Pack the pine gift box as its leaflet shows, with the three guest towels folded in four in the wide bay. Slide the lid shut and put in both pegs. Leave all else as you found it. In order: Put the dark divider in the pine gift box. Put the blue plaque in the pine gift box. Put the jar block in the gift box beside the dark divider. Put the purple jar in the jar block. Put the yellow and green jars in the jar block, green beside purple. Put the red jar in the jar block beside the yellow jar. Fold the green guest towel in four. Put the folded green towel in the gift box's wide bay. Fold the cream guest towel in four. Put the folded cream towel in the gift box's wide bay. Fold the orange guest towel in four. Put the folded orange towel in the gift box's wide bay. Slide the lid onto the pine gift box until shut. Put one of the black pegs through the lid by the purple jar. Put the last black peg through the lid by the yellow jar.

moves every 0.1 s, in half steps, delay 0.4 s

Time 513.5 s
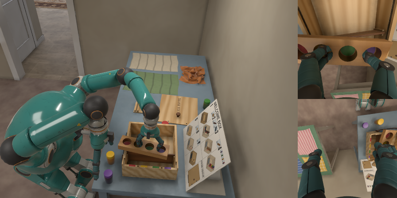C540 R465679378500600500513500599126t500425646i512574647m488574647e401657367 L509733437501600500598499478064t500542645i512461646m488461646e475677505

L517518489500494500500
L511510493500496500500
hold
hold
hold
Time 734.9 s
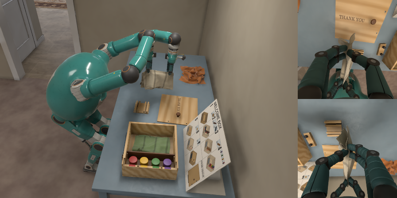C540 R506713573502600499506501600000t500494642i512508645m488508645e481676509 L539711568497600500493500400000t500507642i512492644m488491645e499678627

B505463500
B505463500
B504464500
B504465500
B504466499
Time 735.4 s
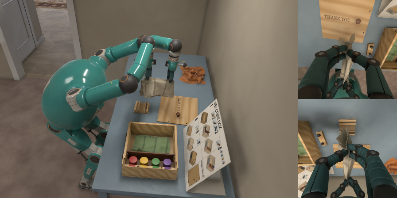C540 R505713552502600499506501600000t500494642i512508645m488508645e480676487 L539711547497600500493500400000t500507642i512492644m488491645e498678605

B504468499
B504469500
B504470500
B503471500
B503472500
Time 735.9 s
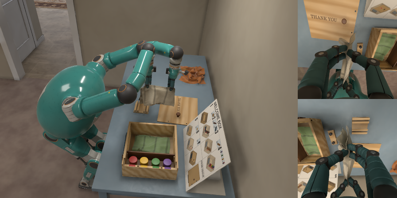C540 R505713532502600499506501600000t500494642i512508645m488508645e480676467 L538711527497600500493500400000t500507642i512492644m488491645e498678585

B503474500
B503476500
B503478500
B503480500
B503481500
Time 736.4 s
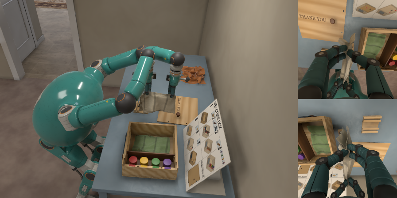C540 R504713516502600499506501600000t500494642i512508645m488508645e479676451 L538711511497600500493500400000t500507642i512492644m488491645e497678569

B502483500
B502485500
B501486500
B501488500
B501490500
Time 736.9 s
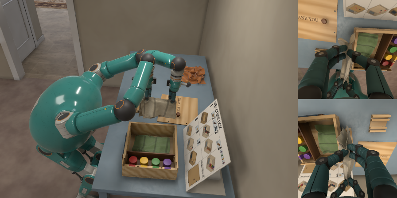C540 R504713505502600499506501600000t500494642i512508645m488508645e479676439 L538711500497600500493500400000t500507642i512492644m488491645e497678557

B501492500
B501494500
hold
B500499500
hold
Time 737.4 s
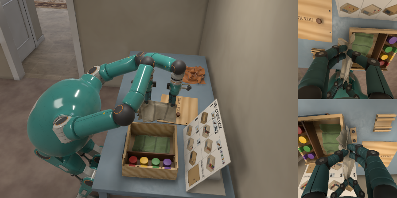C540 R504713498502600499506501600000t500494642i512508645m488508645e479676431 L538711493497600500493500400000t500507642i512492644m488491645e497678549

hold
hold
hold
R500500500500500500500 L500500500500500500500
hold
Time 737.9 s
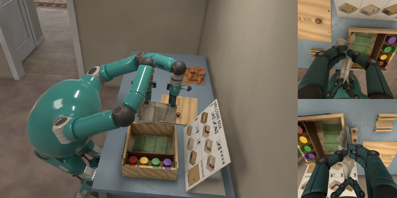C540 R504713497502600499506501600000t500494642i512508645m488508645e479676430 L538711492497600500493500400000t500507642i512492644m488491645e497678548

hold
hold
hold
hold
hold
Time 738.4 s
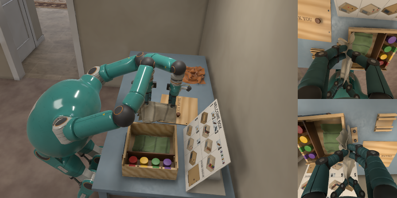C540 R504713497502600499507501600000t500494642i512508645m488508645e479676430 L537710492497600500493500400000t500507642i512492644m488491645e497678548

hold
hold
hold
hold
hold
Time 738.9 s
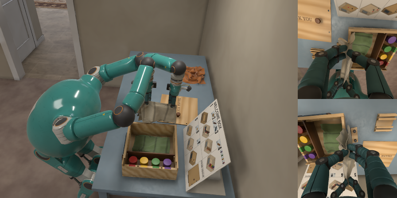C540 R504713497502600499507501600000t500494642i512508645m488508645e479676430 L537710492497600500493500400000t500507642i512492644m488491645e497678548

hold
hold
hold
hold
R495502512 L499500512
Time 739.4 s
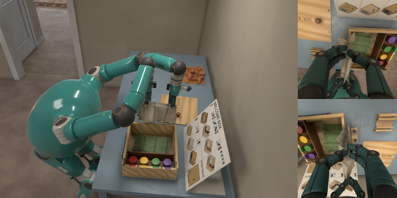C540 R504713497502600499507501600000t500494642i512508645m488508645e479676430 L537710492497600500493500400000t500507642i512492644m488491645e497678548

R490502527 L496500526
R489502537 L493500537
R487504539500498500500 L491500539498500498500
R487504537 L493500539
R487506535 L493502539
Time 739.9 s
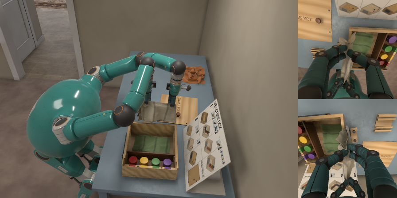C540 R503713498502600499506501600000t500494642i512508645m488508645e479676430 L537710493497600500493500400000t500507642i512492644m488491645e497678549

R488514529500498500500 L493506535500498500500
R492522523 L494514529
R495532512 L497526516
R498540504 L501536508
R500544498e507514489 L502542502
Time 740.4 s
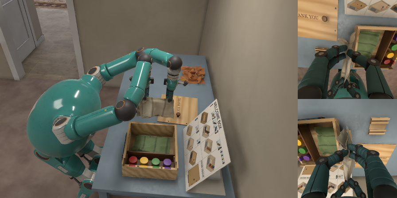C540 R501714508502600499506501600000t500494642i512508645m488508645e480676438 L534711503498600499493499400000t500507642i512492644m488491645e497678562

R500544494 L502544498
R497538484 L499542490
R498534474 L500536480
R497528462 L499530466
R496522454 L498526456
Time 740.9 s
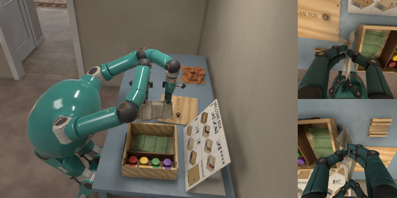C540 R500723509502600499505501600000t500494642i512508645m488508645e482680439 L533719506498600500494499400000t500506642i512492644m488491645e498681569

R496520450 L498522452
R496520450 L498520450
R496518450498500500500 L498520450
R498518450e488506453 L498520450
R498520450 L498520450
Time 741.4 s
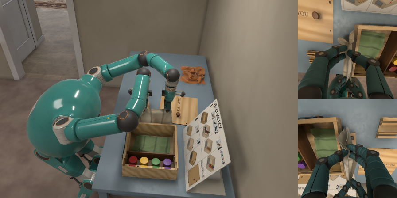C540 R499731500502600500505500600000t500494642i512508645m488508645e483684430 L533727498498600500494500400000t500506642i512492644m488491645e500684565

R496520452 L498520450
R496520456 L498520454
R497522460 L499522458e497506460
R497524466 L499524464
R497524468 L499524468
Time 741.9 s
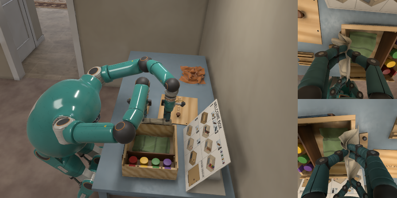C540 R498736487502600499505501600000t500494642i512508645m488508645e480687416 L532733485498600500494500400000t500506642i512492644m488491645e502687552

R498526470 L500526470
R500526470 L500526470
R498526470 L500526470
R498526470 L497526468
R498526470e486510473 L498526470
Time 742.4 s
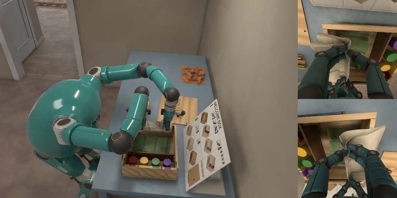C540 R498743477502600499505501600000t500494642i512508645m488508645e477691406 L532739474498600500494500400000t500506642i512492644m488491645e501690542

R498528472e486508475 L500528472
R498524478 L500526476
R498522480 L500522480
R499522484 L499522484
R499522486 L499522486
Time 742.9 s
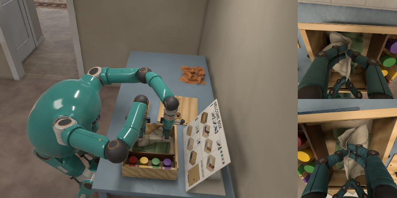C540 R497750468502600499505501600000t500494642i512508645m488508645e474695399 L531746466498600500494500400000t500506642i512492644m488491645e500694534

R499522486 L499522486
R499522484 L499522484
R499522486 L499522484
R499522486 L499522486
R499520486 L501522488m500513495
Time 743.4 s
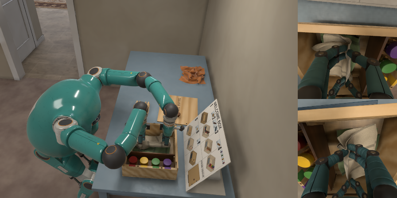C540 R497756464502600499505501600000t500494642i512508645m488508645e472698394 L531753461498600500494500400000t500506642i512492644m488491645e499698528

R499518488 L499520488
R500512494 L499512492
R500504498 Lt500486493
Lm500513494
Li500511495
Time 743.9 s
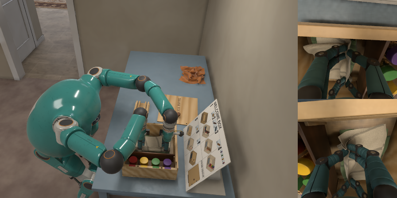C540 R497762460502600499505501600000t500494642i512508645m488508645e470702391 L531759457498600500494500400000t500506642i512492644m488491645e498702524

hold
Rt500512494i500488495m500489495 Lt500487494i500510496m500512495
R500500504t500503498i500496498m500497498 L502500504t500496498i500503499m500504498
R500500506t500490502i500507501m500508501 L502500506t500509501i500492501m500493500
R500500506t500484503i500513501m500513501 L500500506t500515503i500487502m500488501
R500500506t500483503i500514501m500514501 L500500506t500517503i500486502m500487502
R500500506i500509501m500509501 L500500506t500510502i500492501m500491501
R500496504t500496501m500504501 L500496504m500496500
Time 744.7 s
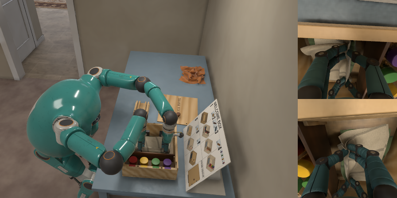C540 R497763460502600499505501600000t500494642i512508645m488508645e469702390 L531760456498600500494499400000t500507643i512492645m488491645e498703523

R500486502 L498486502m500499500
R500476502t500501500 L498476500
R500472500m500499500 L500472500
R500470500 L502470500
R500470502 L500470500
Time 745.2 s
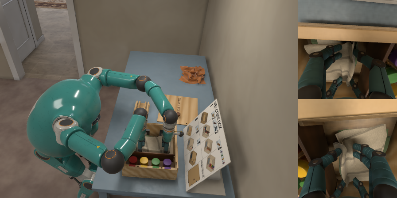C540 R497763461502600499505501600027t500477645i512521647m488521646e470702391 L531760458498600500494499400026t500522646i512479646m488479646e499702525

R500470502m500501500e496478504 L500468502i500499500
R498466506m500501500 L500466506
R499458508t500498500i500501500m500502500 L501458508t500502500i500498500m500498500
R501446514 L501446514
R501438516t500497500i500503500m500502500 L501438518t500503500i500498500m500497500
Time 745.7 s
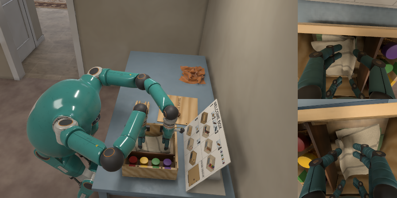C540 R497755461502600499505501600026t500478645i512521647m488521647e470699392 L531752458498600499494499400027t500523646i512479646m488479647e498699525

R499436518 L501436518i500498500
R501436518t500498500i500503500m500502500 L501436516t500502500i500497500m500498500
R501438516m500502500 L501438516i500498500
R499444514t500498500i500502500m500502500e502470522 L501446516t500502500i500498500m500498500
R499458512e499474516 L501458512t500501500
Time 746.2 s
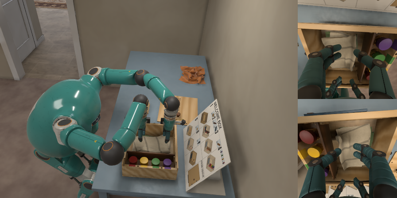C540 R497742464502600499505501600030t500476645i512523647m488523647e470692395 L531739461498600499494499400030t500524646i512477646m488477647e497692526

R501474508 L501472508
R502488502
L500498500
hold
hold
